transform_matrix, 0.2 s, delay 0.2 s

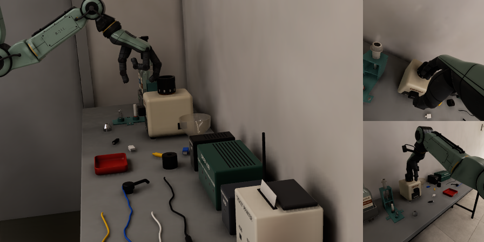R 494 -190 192, 1 0 -100, 83 -55 1, 70, tips 19 10 149, 31 102 150, 8 96 149, -14 48 80. Camera -234 -1767 528, 47 84 -27, 86 -50 -6
matrix: 0.552 0.834 0.006 0.494 0.834 -0.552 0.000 -0.190 0.003 0.005 -1.000 0.192; gripper: 0.070; thumb: 0.019 0.010 0.149; index: 0.031 0.102 0.150; middle: 0.008 0.096 0.149; ring: -0.014 0.048 0.080

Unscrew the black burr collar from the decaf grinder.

matrix: 0.556 0.831 -0.001 0.497 0.831 -0.556 0.002 -0.242 0.002 -0.002 -1.000 0.191; gripper: 0.072; middle: 0.008 0.101 0.150
